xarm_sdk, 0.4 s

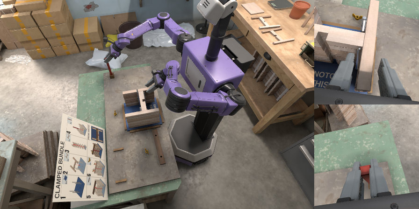R 559 -471 194, 71 -13 -69, -18 -98 0, 16. L 370 -126 177, 73 -14 -67, -18 -98 0, 43. Base. Camera 567 557 1042, -19 -52 -83, -93 38 -2
right.set_servo_cartesian([559.2, -470.7, 193.8, -179.7, -46.2, -10.8])
right.set_gripper_position(142)
left.set_servo_cartesian([369.8, -125.6, 177.0, -179.8, -48.2, -10.8])
left.set_gripper_position(386)
base.move(0.0, 0.0, 0.0)

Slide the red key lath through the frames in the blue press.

right.set_servo_cartesian([558.3, -470.8, 198.7, -179.7, -46.2, -10.8])
right.set_gripper_position(0)
left.set_servo_cartesian([370.1, -125.6, 177.1, -179.9, -47.9, -10.7])
left.set_gripper_position(383)
